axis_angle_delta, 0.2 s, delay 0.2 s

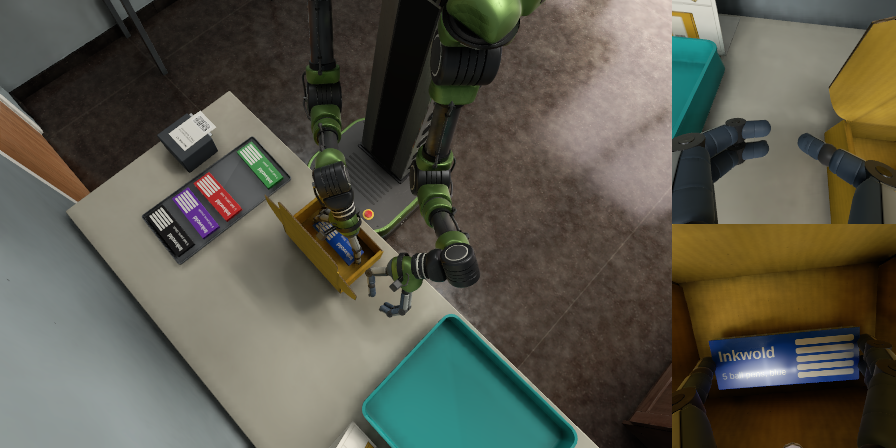R 452 240 825, 17 -1 -99, -5 -100 0, 126, tips 0 -82 140, 12 82 142, -12 83 140. L 515 438 902, 72 -2 -69, -2 -100 1, 26, tips 0 22 130, 12 -21 130, -12 -22 130. Base. Camera 708 470 1943, -24 -22 -94, -72 70 2

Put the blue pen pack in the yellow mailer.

right position: 0.0 0.0 -0.8; rotation: 0.78 -0.62 0.03 0.2; thumb: 0.0 0.5 0.2; index: 0.0 -0.8 0.3; middle: 0.0 -0.2 0.1
left position: 0.0 0.0 0.0; gripper: 2.7; thumb: 0.0 0.0 0.0; index: 0.0 0.0 0.0; middle: 0.0 0.0 0.1
base: 0.0 0.0 0.0
